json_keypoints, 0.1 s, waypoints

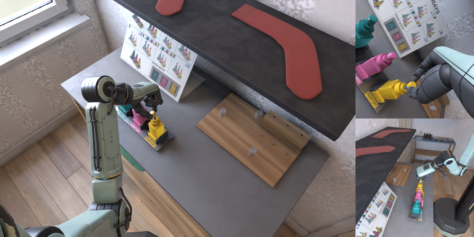R 431 381 178, 17 -29 -94, 88 48 1, 4, tips 20 39 148, 21 71 150, 8 54 76, -14 51 68. Base. Camera 237 -91 888, 30 46 -83, 83 -56 -1
{"arm": {"points": [410.3, 415.0, 290.8, 420.4, 374.7, 177.6, 441.6, 386.4, 177.9], "thumb": [19.5, 38.9, 148.2], "index": [21.4, 70.6, 149.9], "middle": [8.3, 54.0, 75.9], "ring": [-13.6, 51.3, 67.8]}, "base": [0.0, 0.0, 0.000]}

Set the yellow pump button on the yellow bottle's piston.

{"arm": {"points": [412.0, 412.4, 289.1, 423.8, 374.8, 175.4, 441.3, 384.5, 175.7], "thumb": [20.4, 47.9, 145.8], "index": [23.3, 62.1, 146.7], "middle": [8.3, 53.1, 76.4], "ring": [-13.5, 50.4, 68.2]}}
